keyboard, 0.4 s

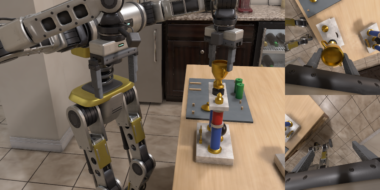R -73 302 676, 0 100 0, -65 0 -76, 110. L 246 347 913, 0 100 -1, 68 -1 -73, 57. Camera 668, -1 44 90, 100 3 0

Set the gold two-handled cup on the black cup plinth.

L> f4 e1 x10
